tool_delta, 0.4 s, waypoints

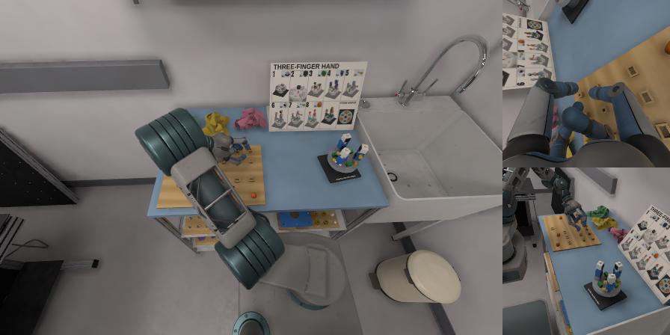R -41 635 494, 65 68 33, -68 72 -14, 0, tips 0 -32 158, 20 0 158, 0 -24 98, -20 0 158. Base. Head -2 57. Camera 731, 0 83 55, 100 0 0

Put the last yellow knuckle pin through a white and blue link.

R450567472523468461500t500500500i500500501m500500501r500500500 B500500500 E499499
